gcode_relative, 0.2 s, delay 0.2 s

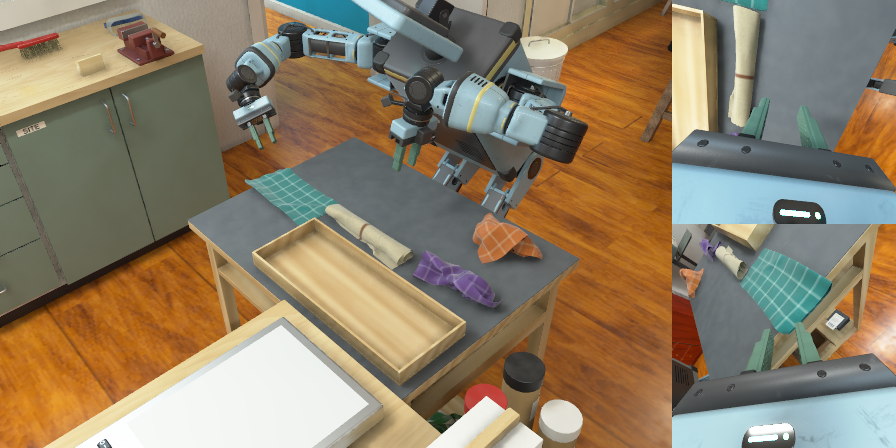R 543 -277 923, 22 78 -59, 79 -49 -36, 31. L 442 176 1011, 15 -14 -98, -99 1 -15, 40. Base. Camera 1408 1125 1890, -48 -62 -62, -76 65 -6

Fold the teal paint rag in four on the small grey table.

T1 G91 G1 X5.9 Y0.0 Z-7.2 A4.8 B5.9 C-2.4 S31.0
T2 G91 G1 X-5.2 Y14.4 Z0.4 A0.0 B0.9 C0.0 S40.1
